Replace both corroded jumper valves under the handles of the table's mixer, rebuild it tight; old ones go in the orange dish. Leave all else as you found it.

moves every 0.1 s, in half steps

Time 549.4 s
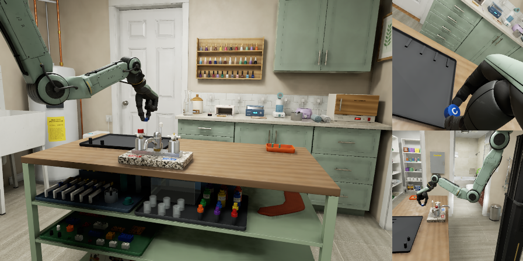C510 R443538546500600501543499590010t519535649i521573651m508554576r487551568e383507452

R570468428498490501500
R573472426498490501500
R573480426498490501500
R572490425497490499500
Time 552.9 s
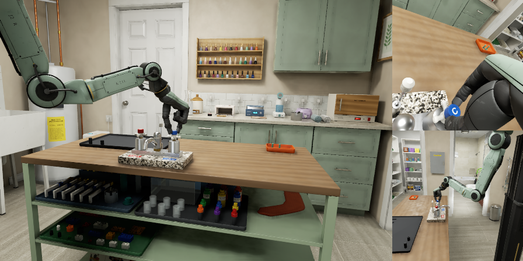C510 R479547509499600500579500561010t519535649i521573651m508554576r487552568e388508442

R499502498499562498500
R499502498497562499500
R499502498498564501500
R499502498500566500500
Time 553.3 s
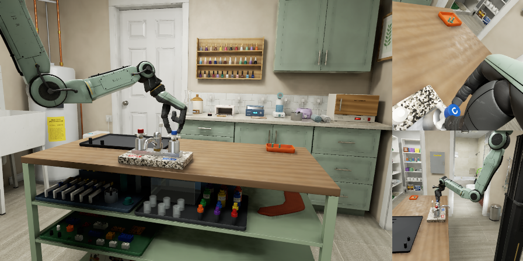C510 R479547509500600500599500511009t520535649i521573651m508554576r487552568e386508445

R499502498500568500500
R499504498498570501500
R499502498498574501500
R499502498498578501500
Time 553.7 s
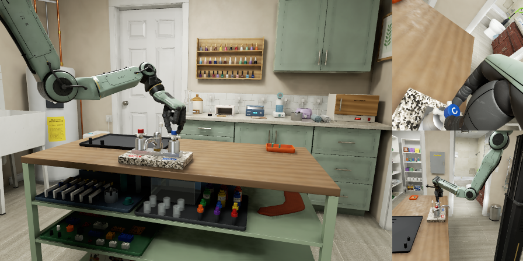C510 R479547508501600501591500457010t520535649i521573651m508554576r487552568e390505454

R499504498499580503500
R499502498499580503500
R499502498498580501500
R499502498498572501500
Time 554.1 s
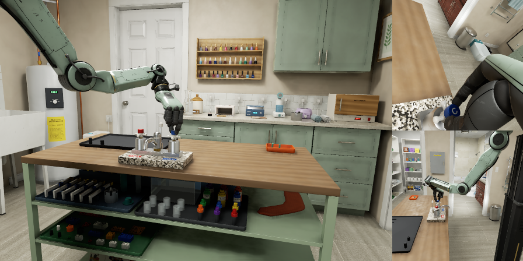C510 R479547508501600500551500414010t520535649i521573651m508554576r487552568e400496467

R499502498499542503500
R500502500499514503500
hold
hold
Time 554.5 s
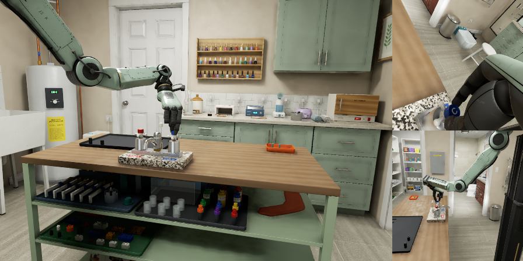C510 R479547508500600500539499408010t520534649i521572651m508554576r487552568e404492471

R500502500501496502500t502510498i502490497
R499502503501490502500t500503499i500497499
R499502503500474500500t500499500i500501500
R500502504502458499500
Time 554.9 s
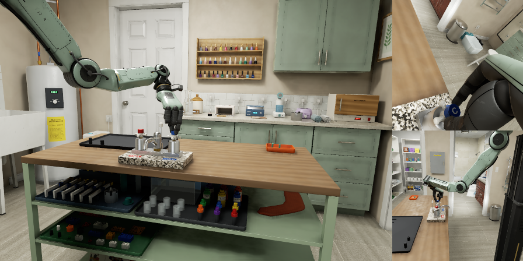C510 R479547508500600499551500414012t520533649i521575651m508554576r487552568e403494470

R499502503502438499500t499499500
R499500503502422499500t500499500i500500499
R499500503502418499500t500496500i500502499
R500498500502418499500t500495500i499506499m500500502r500498504
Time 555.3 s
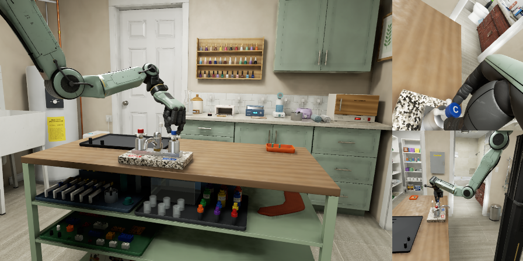C510 R479548509499600500589501454016t520531649i521578650m508554576r487551568e393503459

R500498500501422497500t500497500i499507499m500498508r500499506
R501498502501424497500t499500500i499505500m500499505r500499506
R500498500502428499500t500502500i500501500m500499508r500499507
R500498500502434499500i500498500m500500506r500499506
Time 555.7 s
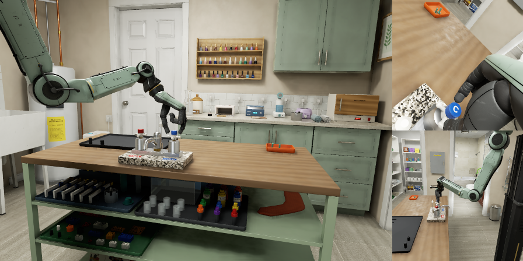C510 R478548509499600499600501508018t519530649i520583650m508552584r487549576e386508447

R500498500502436499500m500500506r500499504
R500498500502436499500r500499502
R503498501502436499500m500500502
R502500499503438501500
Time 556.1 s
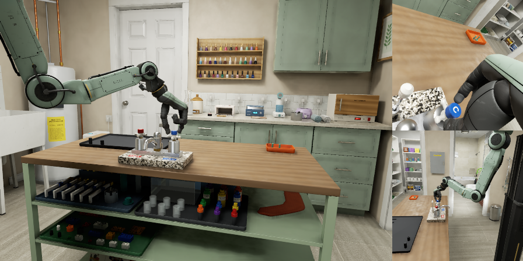C510 R479548509500600499584501554017t520531649i520582650m508552589r487548579e386509442

R500498500503438501500
R500498500502438499500
R502498499502438499500
R502498499501436502500
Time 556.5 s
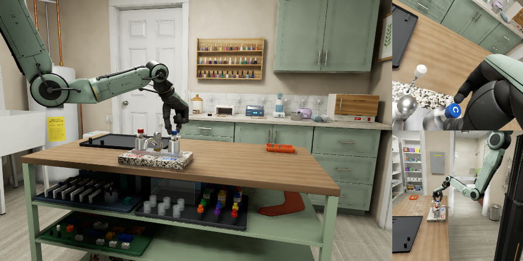C510 R478547509501600500550500586017t520531649i520582650m508552589r487548579e391508441

R500500500501432502500
R501500502500428500500
R503500501500426500500
R502498499498422501500
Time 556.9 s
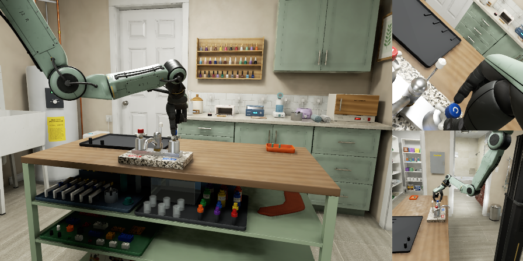C510 R479548509501600500498500600017t520531649i520582650m508552589r487548579e404502444

R500498500499418503500
R500498500499416503500
R500500500500418500500
R500498500500422500500
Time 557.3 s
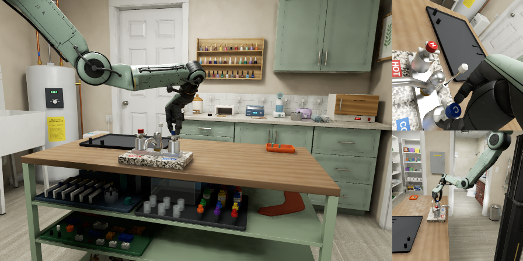C510 R479548509501600501440500580017t520531649i520582650m508552589r487548579e421491451

R498498501498424501500
R500498500498446501500
R500498500498476501500
hold
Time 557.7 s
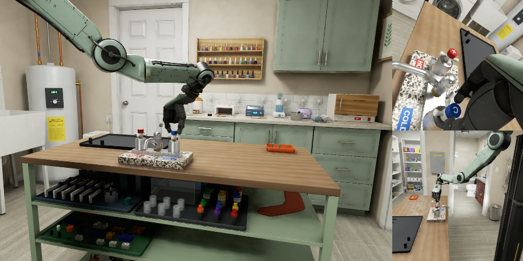C510 R479547509500600500417500556017t520531649i520582650m508552589r487548579e430480458

hold
Ri500501500
Rt500504500i500497500
Rt500505500i500496500
